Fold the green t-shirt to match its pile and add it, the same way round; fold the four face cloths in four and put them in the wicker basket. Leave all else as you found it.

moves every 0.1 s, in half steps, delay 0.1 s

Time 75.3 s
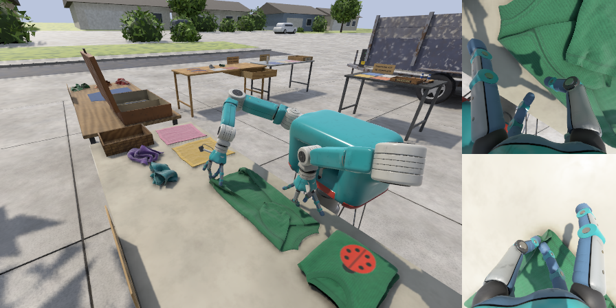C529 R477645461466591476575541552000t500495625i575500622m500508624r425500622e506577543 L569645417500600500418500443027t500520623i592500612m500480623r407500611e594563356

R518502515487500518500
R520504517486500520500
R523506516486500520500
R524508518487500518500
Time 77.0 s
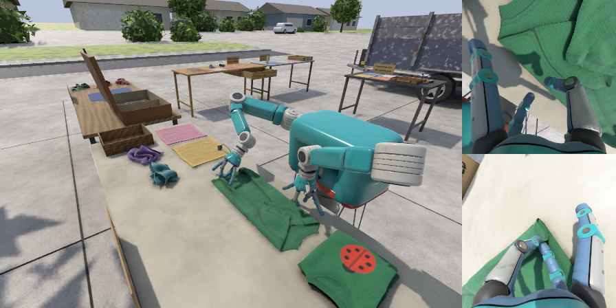C529 R489650469442571460558570541000t500495625i575500622m500508624r425500622e508584557 L569645417500600500418500443027t500520623i592500612m500480623r407500611e594563356

R503498503
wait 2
Rm500477485
Rt500511492i506500497m500484490r494500497
Rt500497497i512500494m500499496r487500493
Rt500488498i519500487m500509499r485500491
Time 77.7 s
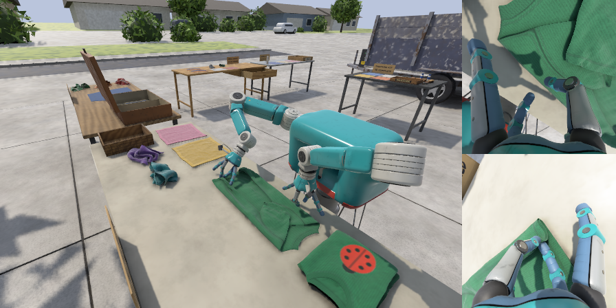C529 R489650470442571460558570541000t500494625i576500622m500508624r424500622e508584557 L569645417500600500418500443027t500520623i592500612m500480623r407500611e594563356

Rt500487499m500512500r487500491
Rt500489500i509500493m500512501r489500492
Rt500496500i507500494m500506501
Rm500502500
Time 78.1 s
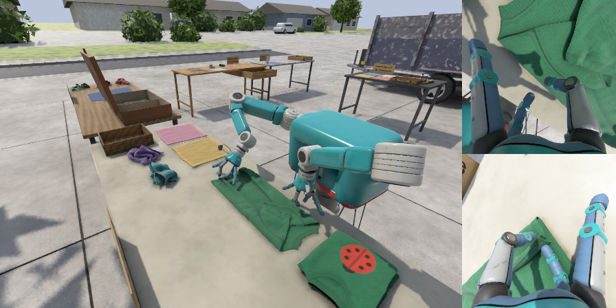C529 R489650470442571460558570541021t500482623i592500613m500517623r408500612e508584557 L569645417500600500418500443027t500520623i592500612m500480623r407500611e594563356

Ri503500497
hold
hold
hold
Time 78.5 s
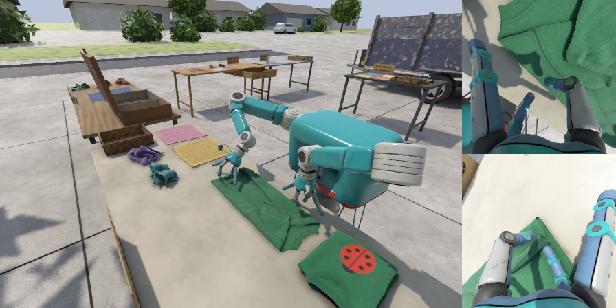C529 R489650470442571460558570541024t500481623i596500609m500519623r404500609e508584557 L569645417500600500418500443027t500520623i592500612m500480623r407500611e594563356

hold
R503496503503500497500
R506496502505500491500
R509496505511500483500
R510498506516500477500
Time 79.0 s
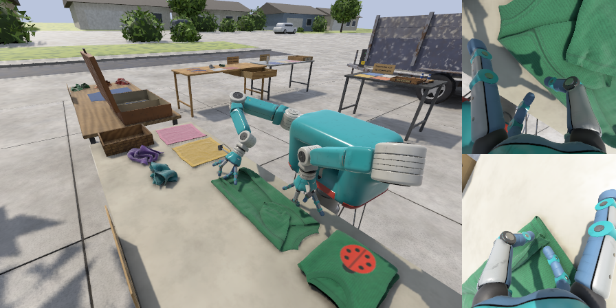C529 R490650470445573461560568542024t500481623i596500608m500519623r404500609e509583557 L569645417500600500418500443027t500520623i592500612m500480623r407500611e594563356

R514498509519500474500
R514498509519500471500
R516498509519500471500
R516500509519500474500e498482480
